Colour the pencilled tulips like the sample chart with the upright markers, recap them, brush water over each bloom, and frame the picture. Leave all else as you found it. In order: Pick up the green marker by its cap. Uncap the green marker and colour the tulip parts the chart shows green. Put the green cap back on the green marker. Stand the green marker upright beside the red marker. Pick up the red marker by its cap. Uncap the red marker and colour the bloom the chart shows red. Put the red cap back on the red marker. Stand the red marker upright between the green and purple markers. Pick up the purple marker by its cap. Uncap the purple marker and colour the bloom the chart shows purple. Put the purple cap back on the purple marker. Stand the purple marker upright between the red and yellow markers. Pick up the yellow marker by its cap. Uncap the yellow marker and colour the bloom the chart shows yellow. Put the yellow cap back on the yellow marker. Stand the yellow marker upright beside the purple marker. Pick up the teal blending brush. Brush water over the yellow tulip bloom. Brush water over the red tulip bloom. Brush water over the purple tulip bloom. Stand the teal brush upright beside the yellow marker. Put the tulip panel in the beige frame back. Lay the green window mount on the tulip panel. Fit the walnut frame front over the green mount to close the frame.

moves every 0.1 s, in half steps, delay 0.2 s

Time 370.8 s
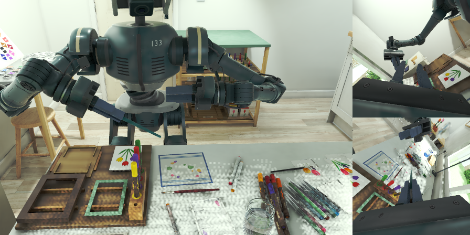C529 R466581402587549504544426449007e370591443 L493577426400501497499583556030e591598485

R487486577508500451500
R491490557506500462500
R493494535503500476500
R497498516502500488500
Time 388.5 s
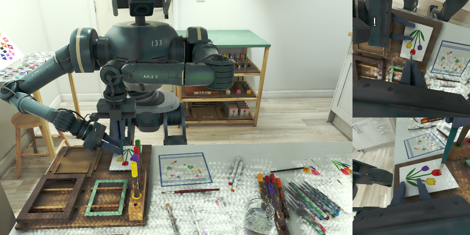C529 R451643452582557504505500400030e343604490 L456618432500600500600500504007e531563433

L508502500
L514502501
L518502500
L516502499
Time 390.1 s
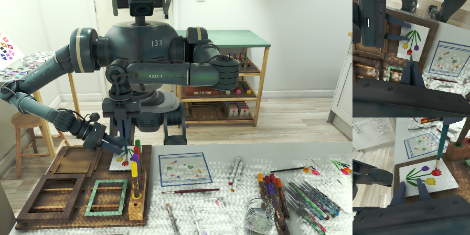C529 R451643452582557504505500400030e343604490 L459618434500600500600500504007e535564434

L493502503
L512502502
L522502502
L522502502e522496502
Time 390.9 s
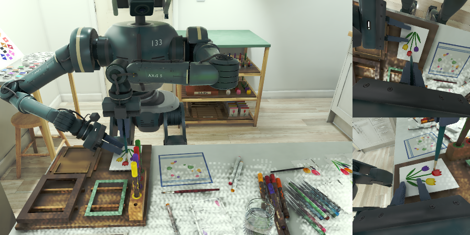C529 R451643452582557504505500400030e343604490 L459618435500600500600500504007e535563434

L494502501
L504502499
L513502498
L513502498
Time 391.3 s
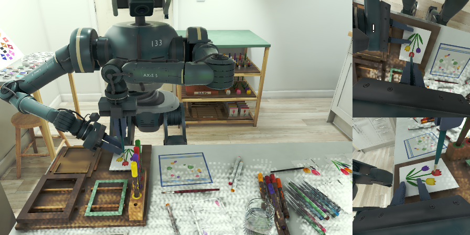C529 R451643452582557504505500400030e343604490 L457618435500600500600500504007e532563433

L509496498
L502492498
hold
hold
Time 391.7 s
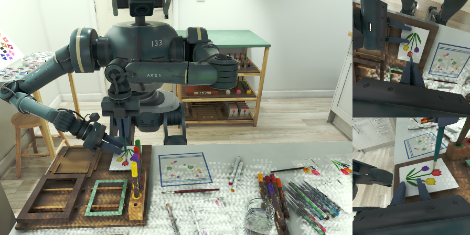C529 R451643452582557504505500400030e343604490 L459618435500600500600500504007e534563434

hold
L498490500
L500478500
L512460500
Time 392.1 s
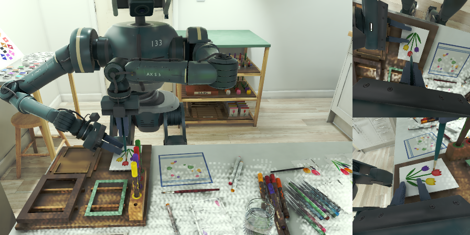C529 R451643452582557504505500400030e343604490 L458617435500600500600500504007e534563434

L528448502
L552442506
L572442508
L582442506
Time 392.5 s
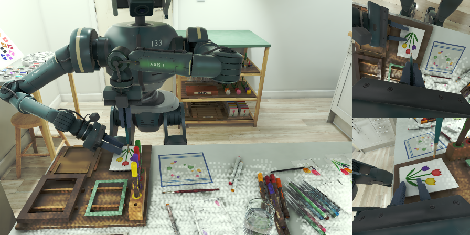C529 R451643452582557504505500400030e343604490 L462608436500600500600500504007e536559434

L587446505
L587456491498500498500e579482534
L587468473495500497500e574486537
L585482452493500496500
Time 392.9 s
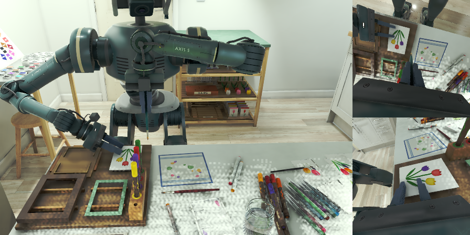C529 R451643452582557504505500400030e343604490 L480596437499600500600501504007e552554439

L584494437491500496500
L584498429489500496500
L584498429489500496500
L584498429489500496500
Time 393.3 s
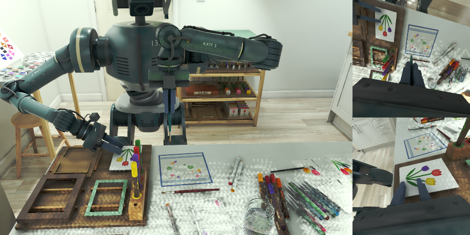C529 R451643452582557504505500400030e343604490 L498592426501600494600499504007e567553447

L584498429489500496500
L584498429487500495500
L582498429486500497500e529502528
L582498429488500498500
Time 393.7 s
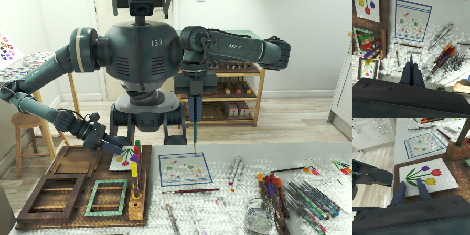C529 R451643452582557504505500400030e343604490 L516592411504599486600496504007e577556454

L584498429489498496500
L584498429489498496500
L580498428488500498500
L572504437488500498500
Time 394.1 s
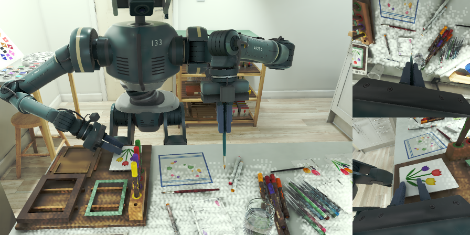C529 R451643452582557504505500400030e343604490 L534591396507597477600494505007e582557459

L559510449491500496500
L537512467493500496500
L516512483
L503508495
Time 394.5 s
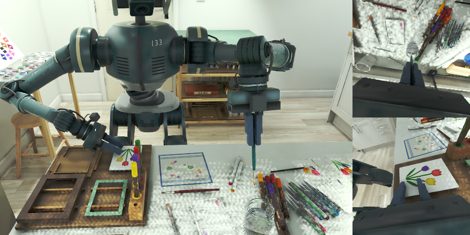C529 R451643452582557504505500400030e343604490 L549592383508595471600493505007e583559461

L500504498
hold
hold
hold
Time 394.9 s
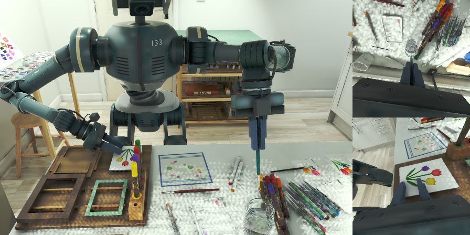C529 R451643452582557504505500400030e343604490 L550594382509595470600492505007e584560461

hold
hold
L499508496
L501520494
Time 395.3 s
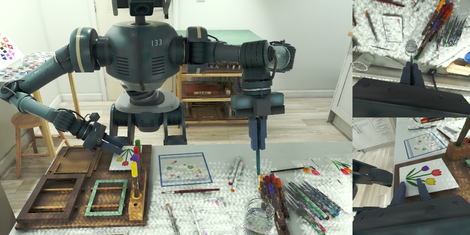C529 R451643452582557504505500400030e343604490 L550594382509595470600493505007e584560461

L502538488
L506552483e498510498
L504560478e497514495
L504560478
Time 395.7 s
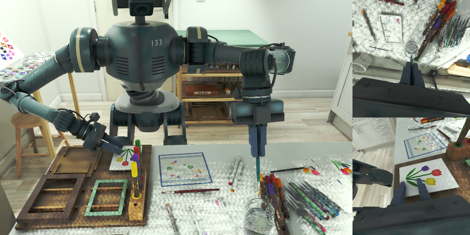C529 R451643452582557504505500400030e343604490 L550600380509595470600493505007e584562460

L504560480
L506558483
L505542487
L502526490
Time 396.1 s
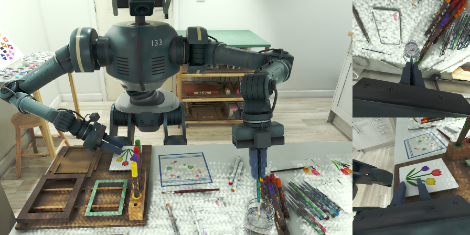C529 R451643452582557504505500400030e343604490 L551611377509595470600493505007e583565459

L491512492
L487504495
L506500501
L525500507
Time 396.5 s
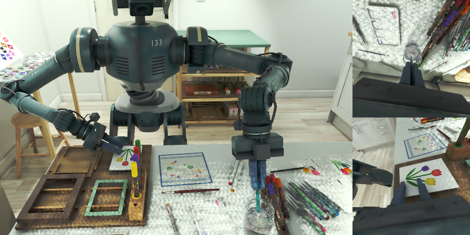C529 R451643452582557504505500400030e343604490 L551618374509595470600493505007e581568458

L508500502
L479500494
L493500496
L520500504
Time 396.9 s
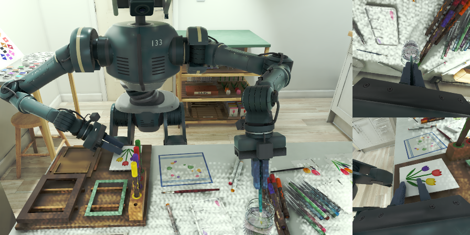C529 R451643452582557504505500400030e343604490 L552617375508595470600493505007e582568459

L508500502
L478500496
L492500498
L522502504
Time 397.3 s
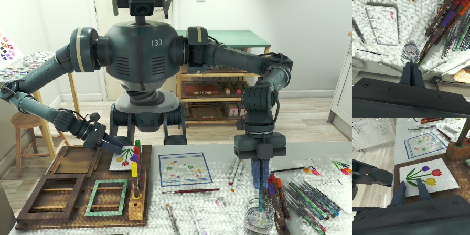C529 R451643452582557504505500400030e343604490 L552617375508595470600493505007e582569458

L518502504e509492508
L492500498
L487498495
hold
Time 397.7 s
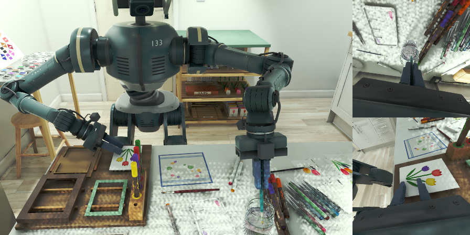C529 R451643452582557504505500400030e343604490 L553618375509595470600493505007e583568459

hold
hold
L497490504
L496478507
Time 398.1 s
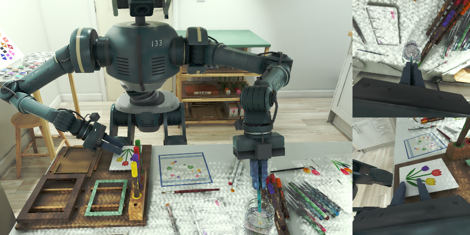C529 R451643452582557504505500400030e343604490 L552617375509595470600493505007e582568458

L497456514
L494440519
L493430523
L489430526502500500500
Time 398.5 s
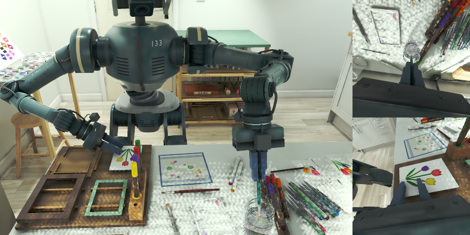C529 R451643452582557504505500400030e343604490 L551611377509595469600493505007e583566459

L474442536504500501500
L458460545506500501500
L440478555508500502500
L424490564511500504500e491486492
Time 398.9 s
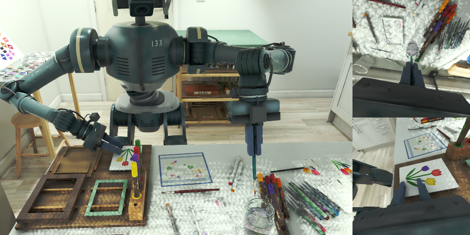C529 R451643452582557504505500400030e343604490 L547597384508595471600493505007e584561461

L417496569511500504500e490488490
L416498571512500502500e485488485
L416500571514500503500
L414500571513500505500
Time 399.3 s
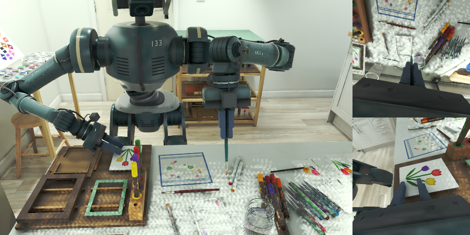C529 R451643452582557504505500400030e343604490 L531594398506597477600495505007e582559460

L415498569513500505500
L416498571513500505500
L414498571511500504500
L416498571511500504500
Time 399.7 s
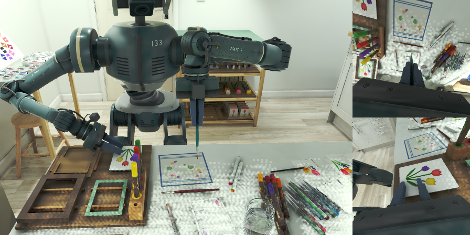C529 R451643452582557504505500400030e343604490 L513594413504599486600497505007e577557455

L417498569514500503500e450484465
L415498567514502503500
L414504560509502504500
L414514552507500504500
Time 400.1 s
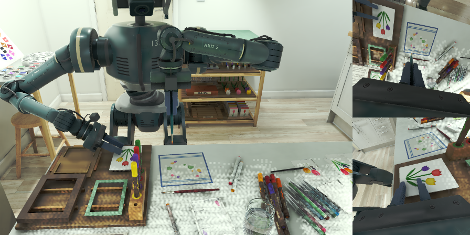C529 R451643452582557504505500400030e343604490 L495593428502600495600498504007e568554447

L414530534505500503500
L413544517
L417554506502500502500
L424558501
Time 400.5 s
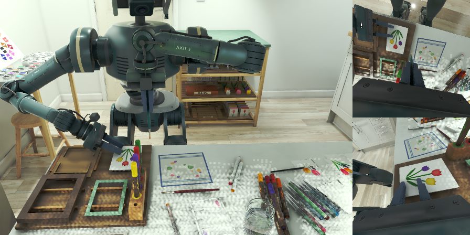C529 R451643452582557504505500400030e343604490 L477598438500600499600500504007e553554440

L445558499
L467554500
L486540499500500500500
L496526499
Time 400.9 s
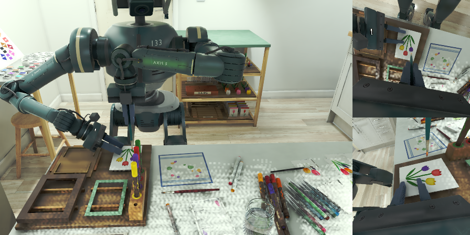C529 R451643452582557504505500400030e343604490 L463610439500600500600500504007e538559435

L500514498
Le504496501
hold
hold
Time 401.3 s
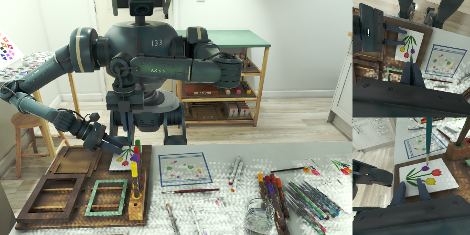C529 R451643452582557504505500400030e343604490 L462615439500600500600500504007e537562434

hold
hold
hold
L500506500
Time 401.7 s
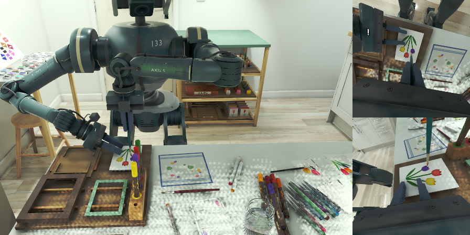C529 R451643452582557504505500400030e343604490 L462615439500600500600500504007e537561434

L500512500
L500516500
L500514500
L500512500
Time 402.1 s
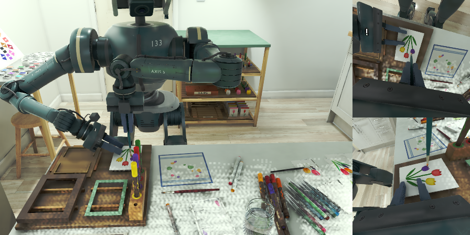C529 R451643452582557504505500400030e343604490 L462616439500600500600500504007e537562434

L500510500
hold
hold
L506502499
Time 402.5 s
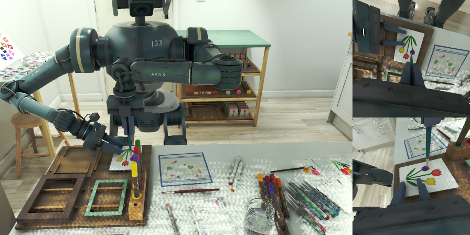C529 R451643452582557504505500400030e343604490 L462618439500600500600500504007e537563434

L514502503
L518502504
L514502503
L500502500
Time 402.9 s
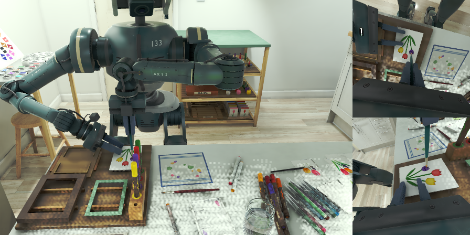C529 R451643452582557504505500400030e343604490 L464618439500600500600500504007e538564434

L488502500
L480502498
L480502498
L494502501
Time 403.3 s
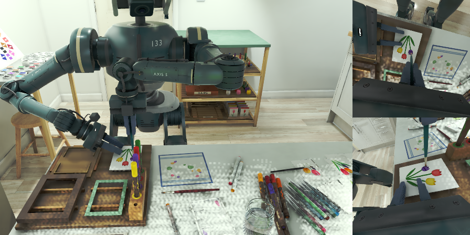C529 R451643452582557504505500400030e343604490 L463618440501600500600499504007e538564434

L509502504
L517502507
L517502507
L504502503
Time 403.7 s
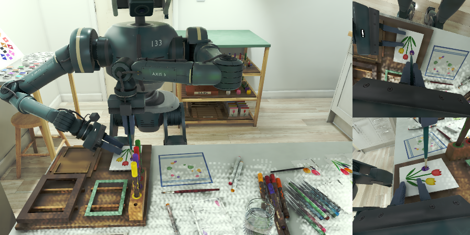C529 R451643452582557504505500400030e343604490 L463618440500600500600500504007e538564434

L490502498
L480502498
L480502498
L494502501
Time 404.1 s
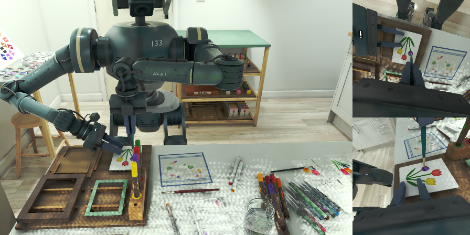C529 R451643452582557504505500400030e343604490 L463618441501600500600499504007e538564434

L507502504
L515502505
L513502505
L500502502
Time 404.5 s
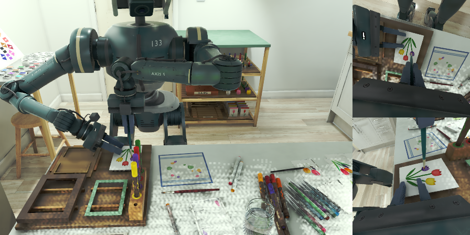C529 R451643452582557504505500400030e343604490 L462618441500600500600500504007e537564434

L486502497
L489496496
L496492497
hold
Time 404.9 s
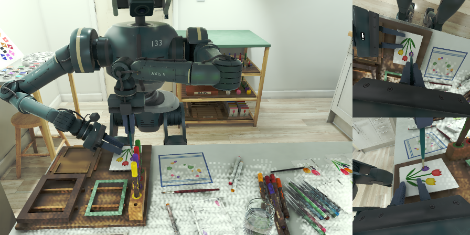C529 R451643452582557504505500400030e343604490 L462618441501600500600499504007e537564434

hold
hold
R496502501 L500488498502500502500
R490492500 L500476498501498506500
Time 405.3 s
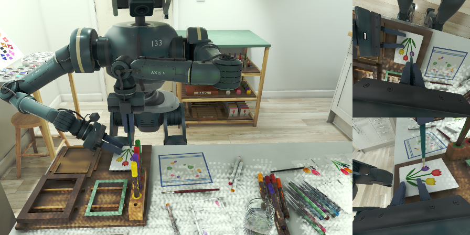C529 R451643452582557504505500400030e343604490 L462617441500600500600500504007e537563434

R476474497500500502500 L503464495505494517500
R462454494496500499500 L504458491508490530500e556504513
R460442484489498494500 L507460487510488541500e577516522
R466434475480494486500 L507464485513486547500
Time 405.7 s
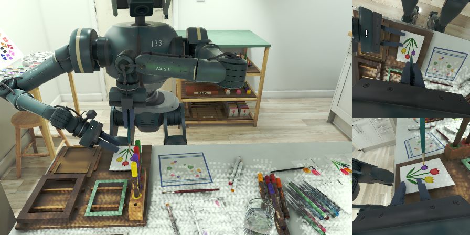C529 R447639452582558504505499400030e342601491 L462611440491600502599509507007e540563435

R474428468473490480500 L507464483514484552500
R481424462468490477500 L507462483514484552500
R484422458464490476500 L507462483514486552500
R486420460464490476500 L508462481514486552500
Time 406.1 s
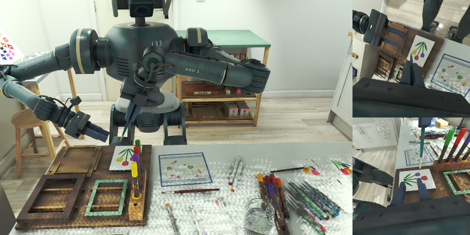C529 R440624446587549500509483402030e336589494 L464603437456590508589542520007e558569441

R485420462464488474500 L510460480512484551500
R485422462464488474500e502506500 L510460482513484549500
R483422462464490474500e509522496 L510458482514484550500
R483422462464490474500e512536492 L512458480514484552500
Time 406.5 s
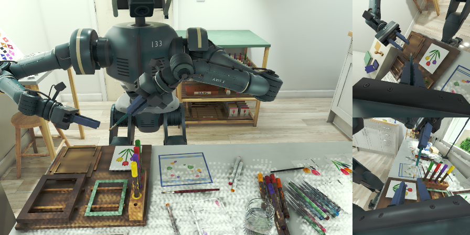C529 R437607438594533497512456411030e335585496 L466594433425566509564569534007e573580451

R485424464464488474500 L515458478514486552500
R485422464464488476500 L515456478512486551500
R487424465466490477500 L515458478513486549500
R494430470470490478500 L516462481511486545500
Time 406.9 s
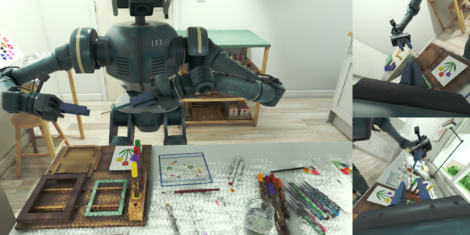C529 R434591430599514499509432427030e338592493 L468585429405532505530582548007e581590462

R516448479477492483500 L513472484509490535500
R539470489485496491500 L508482491506494522500
R556486497 L503492496502496511500
R565496501
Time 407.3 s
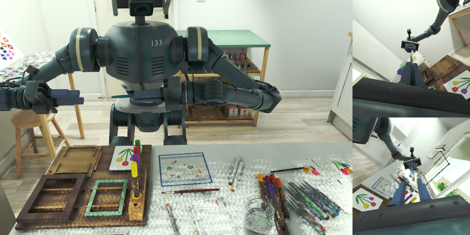C529 R435578424600501504503418443030e344602485 L471578425400503497501583556007e582600470

R569500502 L500500500
R571500504
R569500504
R565500503
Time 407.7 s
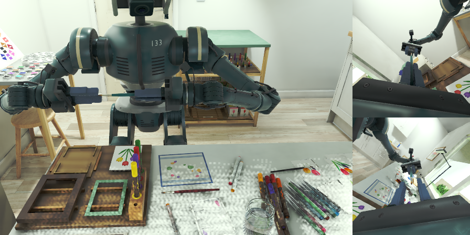C529 R449577424600500504503417444030e349605476 L471577425400501496498583556007e582602471

R549500502
R532500502500500500470
R516500501
hold
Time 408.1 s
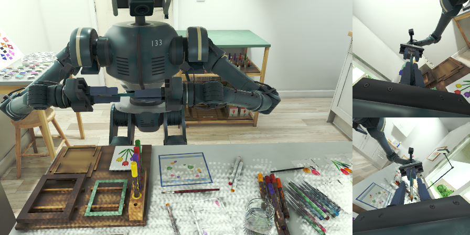C529 R461576425600500504502417444030e355608469 L471577425400501496498583556007e582602471

hold
hold
hold
hold
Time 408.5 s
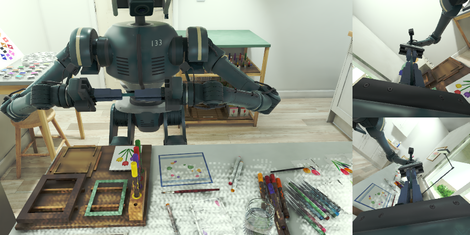C529 R462576425600500504502417444007e356608468 L471577425400501496498583556007e582602471

hold
L500500500500500500523
hold
hold
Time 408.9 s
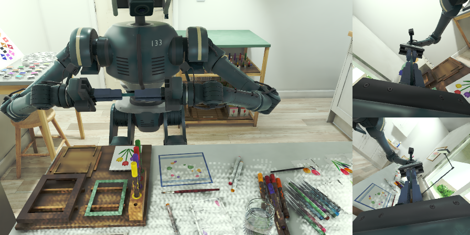C529 R462576425600500504502417444007e356608468 L471577425400501496498583556007e582602471

hold
hold
hold
L508500500
